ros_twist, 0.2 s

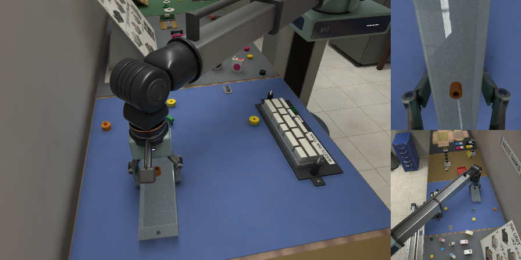R 721 -760 27, -1 0 -100, -5 -100 0, 69. Base. Camera 1093 -734 480, -74 11 -66, 17 98 -2

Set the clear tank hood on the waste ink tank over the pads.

twist: {linear: {x: 0.000, y: 0.000, z: -0.002}, angular: {x: 0.00, y: 0.00, z: 0.00}}
gripper: {position: 0.066}
cmd_vel: {linear: {x: 0.000, y: 0.000}, angular: {z: 0.00}}
